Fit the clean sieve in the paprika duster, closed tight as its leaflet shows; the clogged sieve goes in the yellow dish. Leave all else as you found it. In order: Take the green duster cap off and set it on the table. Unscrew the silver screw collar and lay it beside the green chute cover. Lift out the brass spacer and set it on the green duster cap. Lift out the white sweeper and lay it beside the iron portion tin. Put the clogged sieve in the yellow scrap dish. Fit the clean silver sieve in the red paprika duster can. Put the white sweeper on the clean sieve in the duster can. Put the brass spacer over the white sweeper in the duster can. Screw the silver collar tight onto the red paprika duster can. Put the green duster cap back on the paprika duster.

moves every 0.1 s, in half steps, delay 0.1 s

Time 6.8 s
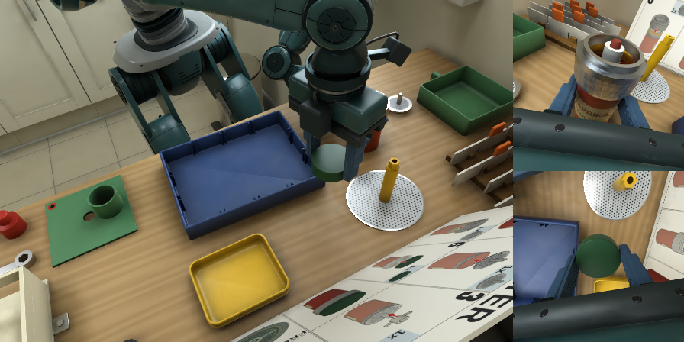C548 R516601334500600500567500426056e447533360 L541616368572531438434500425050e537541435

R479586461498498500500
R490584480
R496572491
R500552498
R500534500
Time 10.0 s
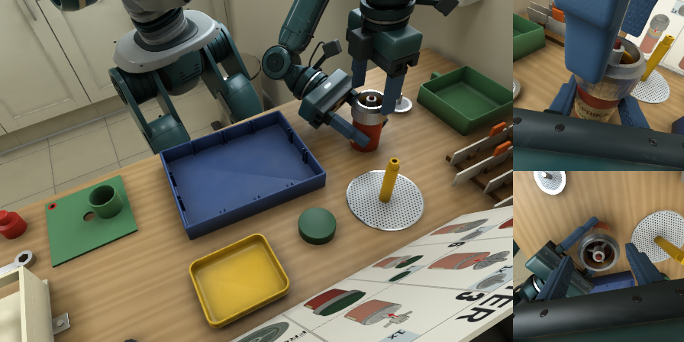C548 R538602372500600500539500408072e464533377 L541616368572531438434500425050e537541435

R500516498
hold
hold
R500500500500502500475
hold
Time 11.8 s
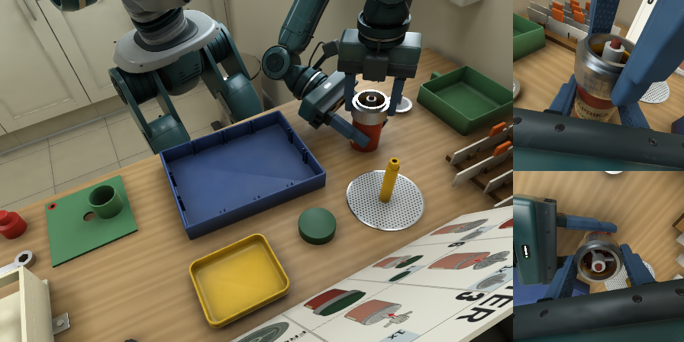C548 R538607372500600500598500479059e464538375 L541616368572531437434500425050e537541435

R498500500498390500500
R500500500498390500500
R500500500498392500500
R500500500498392500500e500500500
R500500500498392500500
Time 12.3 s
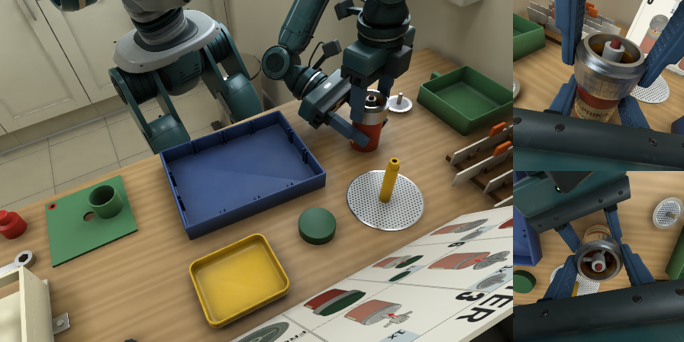C548 R538607372500600500567500574059e463540374 L541616368572530437434499425050e537541435

R500500500498390500500
R500500500498390500500
R500500500498392500500
R500500498498392500500
R500500498498390498500
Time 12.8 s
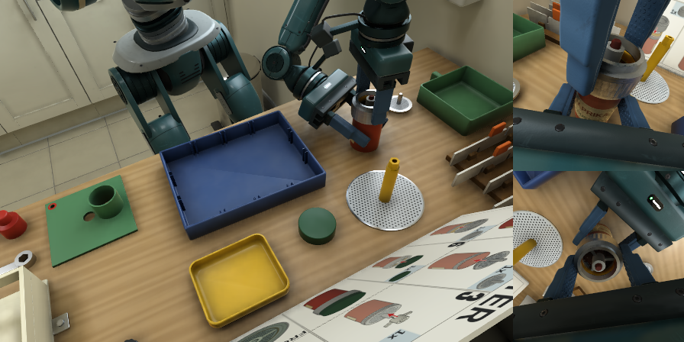C548 R538606372500600501470499595059e463542373 L541616368572530437434499424050e536541435

R500500500498390498500
R500500500498390498500 L500500500
R500500500498392500500
R502502500498392500500
R502502500498390500500
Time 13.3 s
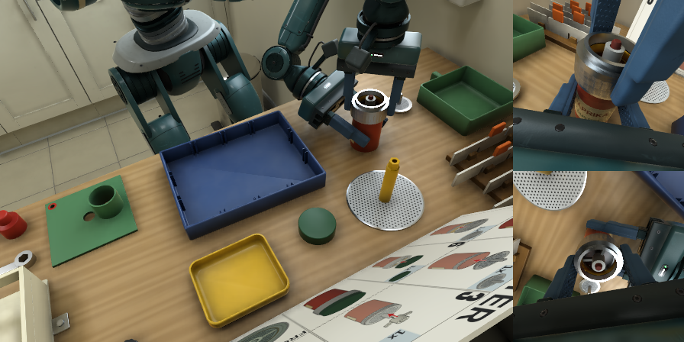C548 R538606372500600500403500523059e463543373 L541616368572530438434500424050e536541435

R500502500500390498500
R500502500500392498500
R500502500500392500500
R502502500500398500500
R500502500500436500500
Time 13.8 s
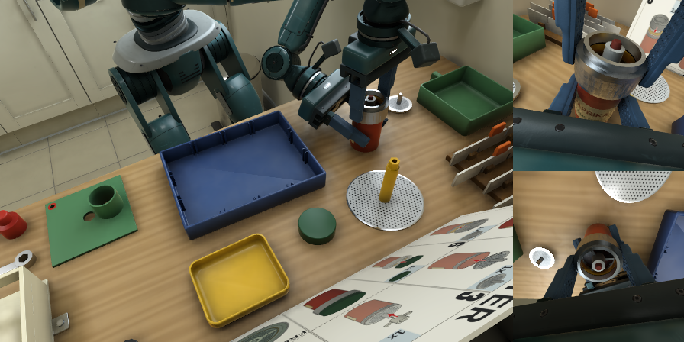C548 R538606372500600500431500427059e463545372 L541616368572531438434500425050e536541435

R500502500500478500511
hold
hold
hold
R500498500502508500500
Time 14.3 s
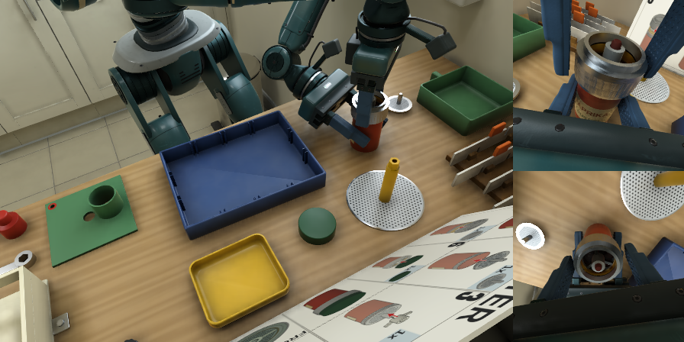C548 R538607372500600500455500411070e463545372 L541616368572531438434500425050e537541435

R500498500502546500500e500488502
R500500500500588500500
R500500500500606500500
R500500500500608500500
R500500500500608498500
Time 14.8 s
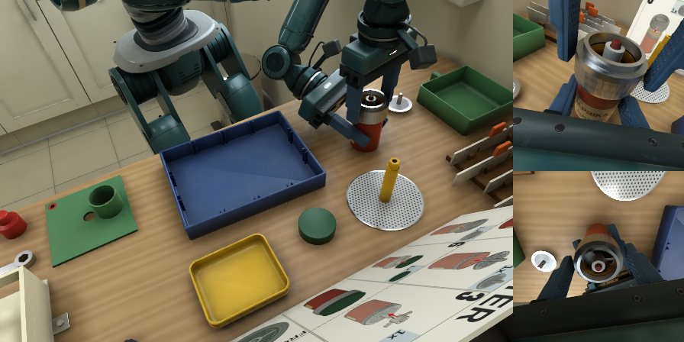C548 R538606372500600500414500448070e463544373 L541616368572531438434500425050e537541435

R500500502502610498500
R500500500502610500500
R500500498502610500500
R500500500500608500500
R500500500500608500500
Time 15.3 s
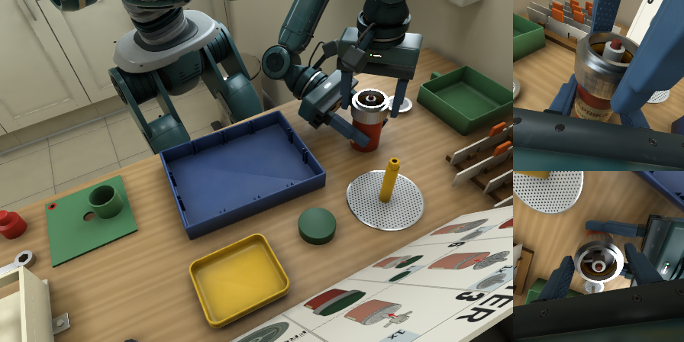C548 R538606372500600500412500548070e463542373 L541616368572531438434500425050e537541435

R500500502502610500500
R500500500502610500500
R500500500500608500500
R500498502500608500500
R500500502500608500500
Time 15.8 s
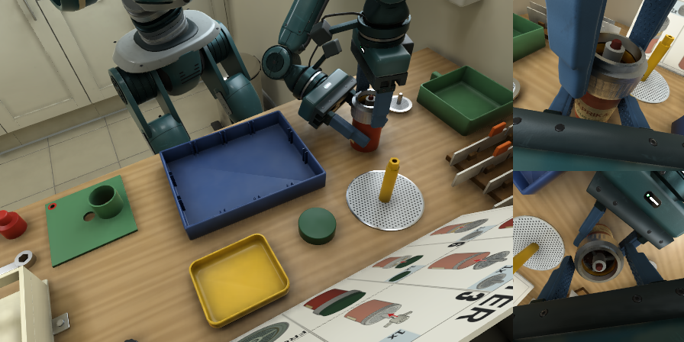C548 R538606372500600500497500600070e463541373 L541616368572531438434500425050e537541435

R500500500502610500500
R500500500502610498500
R500500500500610500500
R500500500500608500500e501488506
R500500500500608500500
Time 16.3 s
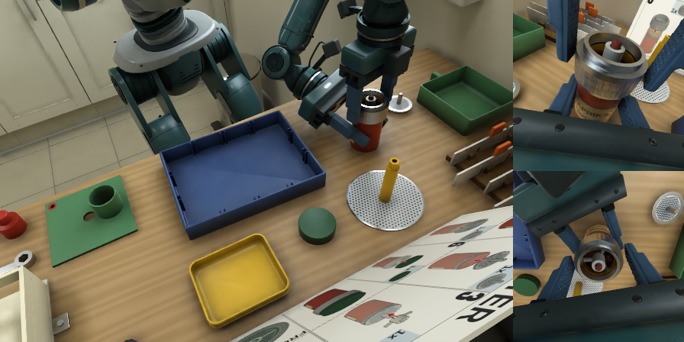C548 R538606372500600500585500553070e463540374 L541616368572531438434500425050e537541435

R500500500502610500500
R500500500502610500500
R500498500502608500500
R500500500502608500500
R500500500500608500500
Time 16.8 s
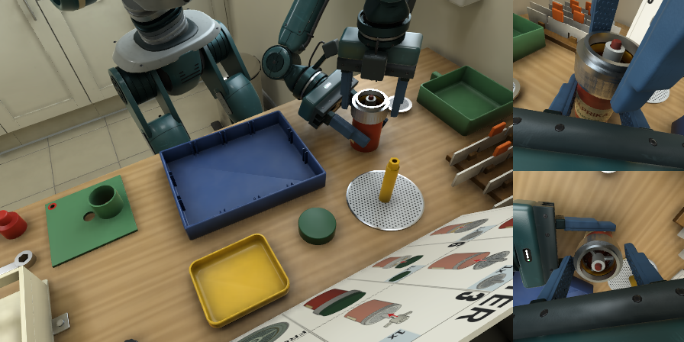C548 R538606372500600500589500454070e464537375 L541616368572531438434500425050e537541435

R500500500500602500500
R500500500500562500500
R500500500500522500500
hold
R500500500500498500477
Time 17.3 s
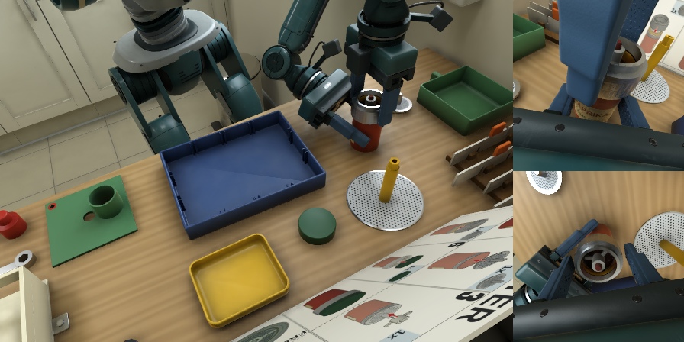C548 R538606372500600500538500408070e464536376 L541616368572531438434500425050e537541435

Re503496503
hold
hold
hold
hold
R500500500500454500500
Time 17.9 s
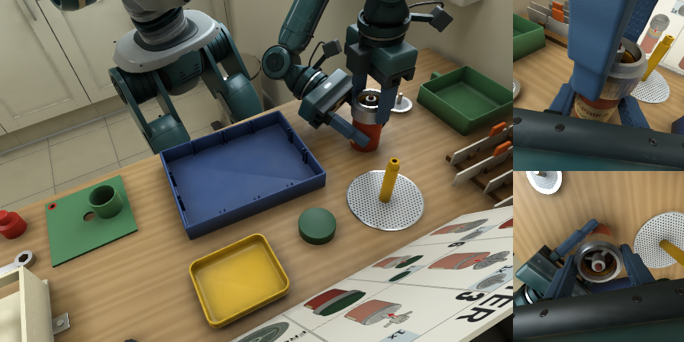C548 R538606372500600500539500408059e464535376 L541616368572531438434500425050e537541435

R500500500500408500500
R500500500500394500500
R500500500500392500500
R500500500500390500500
R500500500500392500500
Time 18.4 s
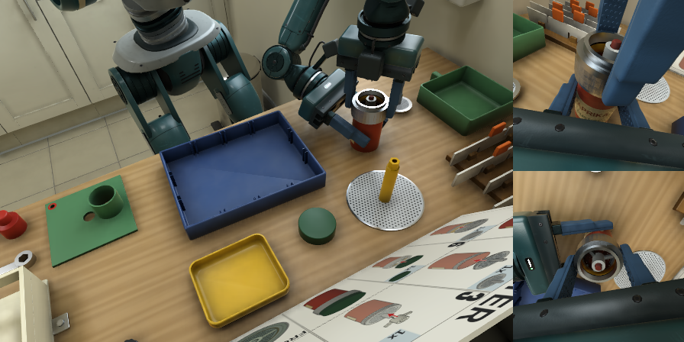C548 R538606372500600500592500460059e464537375 L541616368572531438434500425050e537541435

R500500500500392500500
R500500500498390500500
R498500500498390500500
R500500500498392500500
R500500500498392500500
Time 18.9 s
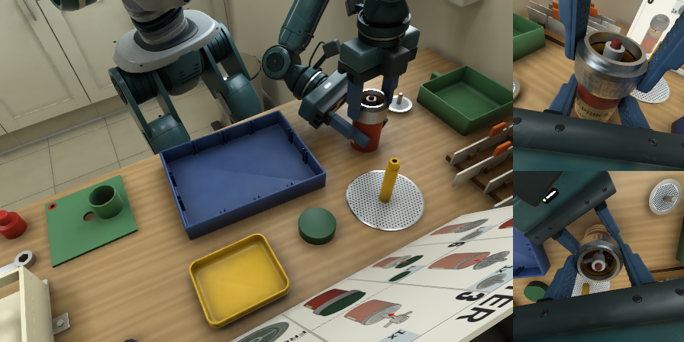C548 R538606372500600500581500559059e463539374 L541616368572531438434500425050e537541435

R500500500498392502500
R500500500498390500500
R500500500498390500500
R500500500498392500500e500500500
R500500500498392500500
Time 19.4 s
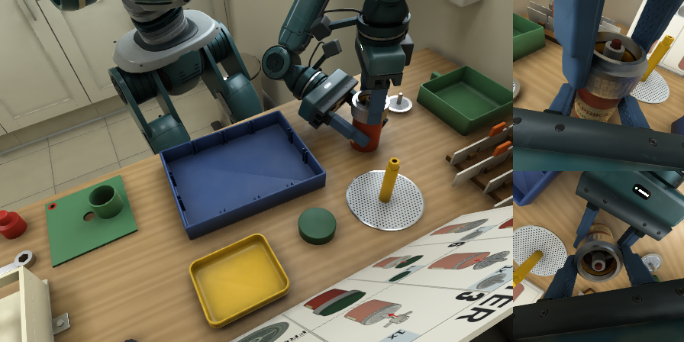C548 R538606372500600500490500600059e463542373 L541616368572531437434499424050e537541435

R500500500498390500500
R500500500498390500500
R500500500498392500500
R500500500498392500500
R500500500498390500500
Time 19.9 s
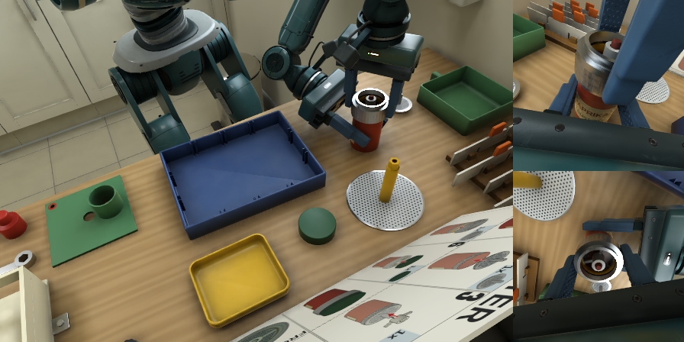C548 R538606372500600500409500542059e463543373 L541616368572530437434499424050e536541435

R500500500498390500500
R500500500498392500500
R500500500500392500500
R500500500500390500500
R500500500498398500500
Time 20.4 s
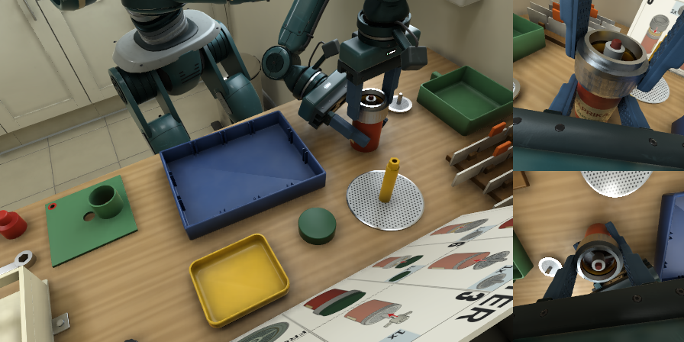C548 R538606372500600500418500443059e463544372 L541616368572531438434500425050e536541435

R500500500498438500500
R500502500500478500511
hold
hold
hold
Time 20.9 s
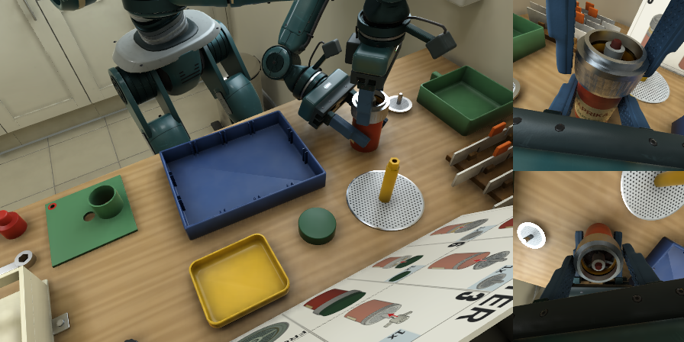C548 R538606372500600500455500411069e463545372 L541616368572531438434500425050e536541435

R500498500500508500500
R500498500500546500500
R500500500500588500500
R500500500500606500500e503490503
R500500500502608500500
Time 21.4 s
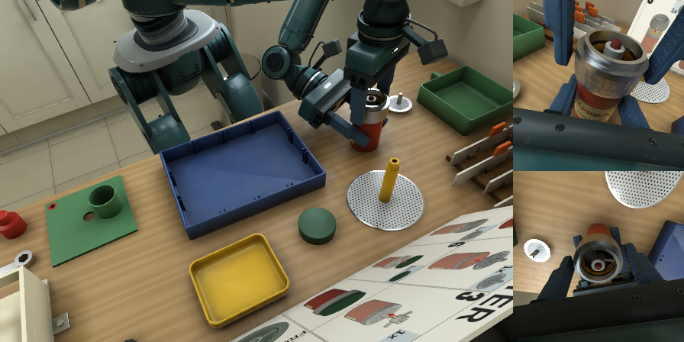C548 R538606372500600500427500432070e463545372 L541616368572531438434500425050e536541435

R500500500502610500500
R500500500500610500500
R500498500500608500500
R500498500502608500500
R500500500502610498500
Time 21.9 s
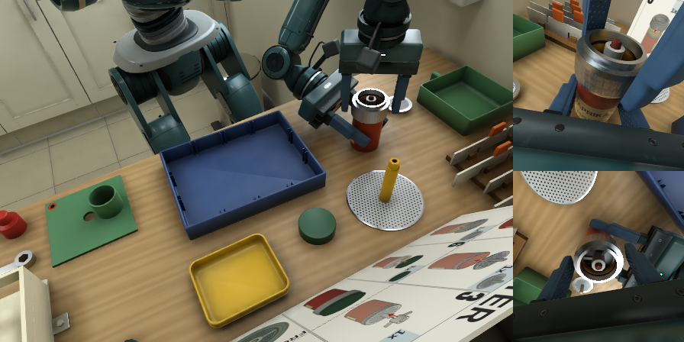C548 R538606372500600500404500528070e463543373 L541616368572531438434500425050e537541435

R500500500500610500500
R500500500500608500500
R500500500500608500500
R498500500502610500500e500488502
R500500500502608500500
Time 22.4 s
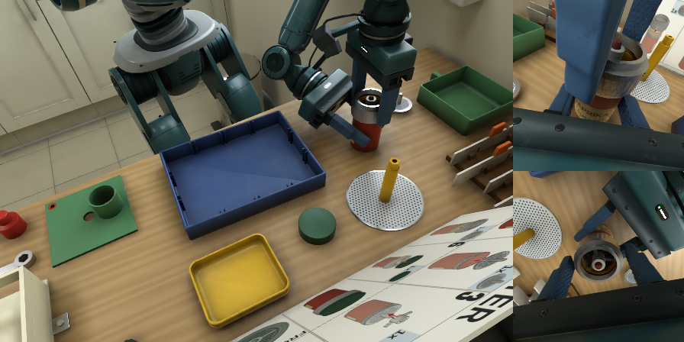C548 R538606372500600500476500597070e463542373 L541616368572531438434500425050e537541435

R500500502500608500500
R500500502500610500500
R500500500500610500500
R500500500502608500500
R500500500502608500500
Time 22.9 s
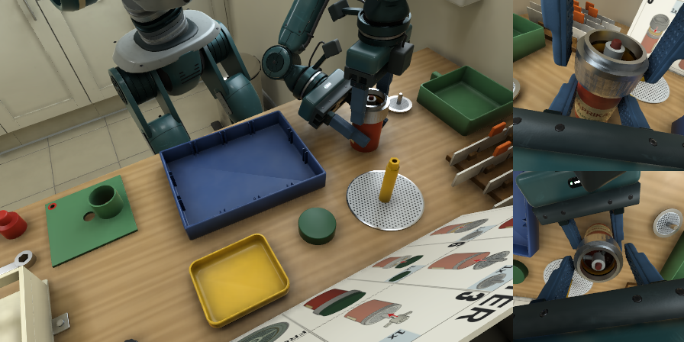C548 R538606372500600500572500570070e463539374 L541616368572531438434500425050e537541435

R500500500500608500500
R500500500500608500500
R500500500500610500500
R500500500502610500500
R500500500502608500500
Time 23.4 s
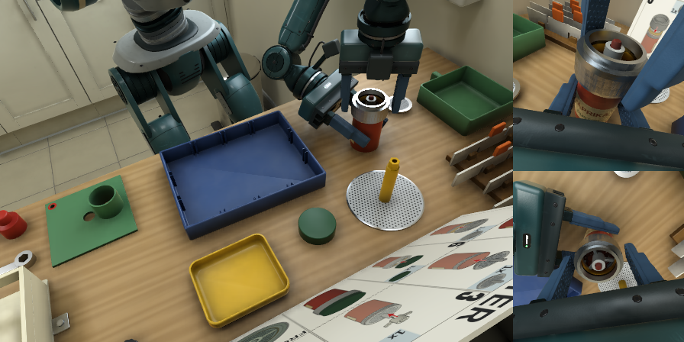C548 R538606372500600500596500473070e464538375 L541616368572531438434500425050e537541435

R500500500500608500500e504486509
R502498500500602500500
R500498500500564500500
hold
hold
